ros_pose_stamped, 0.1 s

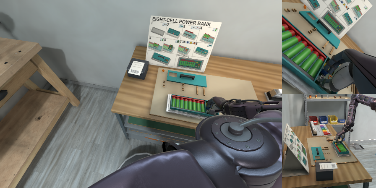R 187 -474 63, 0 0 -100, 77 -63 0, 18, tips 13 23 104, 20 54 105, 5 54 105, -8 34 55, -18 33 50. Base. Camera 111 -35 613, 49 -25 -84, -46 -89 0
pose: {position: {x: 0.1866, y: -0.4737, z: 0.0626}, orientation: {x: 0.904, y: 0.428, z: 0.000, w: 0.002}}
gripper: {position: 0.0182}
thumb: {thumb_x: 0.0126, thumb_y: 0.0234, thumb_z: 0.1044}
index: {index_x: 0.0199, index_y: 0.0540, index_z: 0.1047}
middle: {middle_x: 0.0051, middle_y: 0.0543, middle_z: 0.1046}
ring: {ring_x: -0.0083, ring_y: 0.0336, ring_z: 0.0554}
little: {little_x: -0.0182, little_y: 0.0330, little_z: 0.0499}
base: {forward: 0.0000, left: 0.0000, turn_left: 0.000}

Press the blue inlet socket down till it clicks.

pose: {position: {x: 0.1851, y: -0.4742, z: 0.0496}, orientation: {x: 0.904, y: 0.427, z: 0.000, w: -0.001}}
gripper: {position: 0.0192}
thumb: {thumb_x: 0.0126, thumb_y: 0.0228, thumb_z: 0.1041}
index: {index_x: 0.0200, index_y: 0.0550, index_z: 0.1051}
middle: {middle_x: 0.0052, middle_y: 0.0558, middle_z: 0.1051}
ring: {ring_x: -0.0086, ring_y: 0.0336, ring_z: 0.0550}
little: {little_x: -0.0180, little_y: 0.0327, little_z: 0.0499}
